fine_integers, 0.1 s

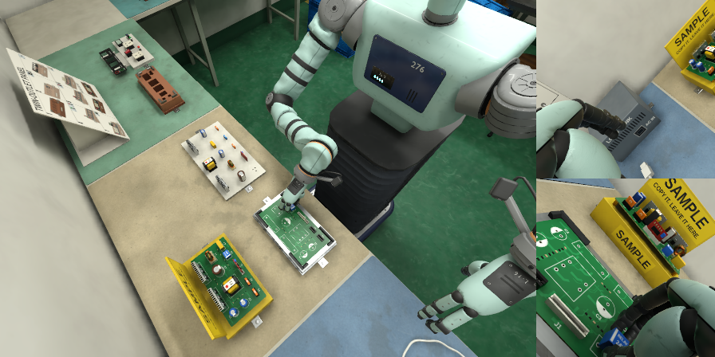R 440 6 50, 5 -1 -100, 100 4 5, 11, tips 13 28 105, 18 51 105, 3 51 106. L 442 347 346, 0 0 -100, -100 0 0, 81, tips 13 10 103, 18 -89 104, 3 -90 105. Base. Camera 645 225 767, -26 -41 -87, -78 62 -7
43978,604,5012,21494,22284,412,1080,1273,2765,10469,1816,5124,10526,315,5086,10574,44161,34739,34556,22213,-22188,-19,8060,1268,1029,10332,1782,-8902,10426,345,-8951,10525,0,0,0

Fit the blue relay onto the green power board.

43937,647,4661,21469,22347,405,0,1370,4029,10080,1770,4449,10320,344,4529,10363,44162,34745,34555,22211,-22191,-23,8060,1266,1029,10332,1784,-8902,10426,345,-8951,10525,0,5,-2
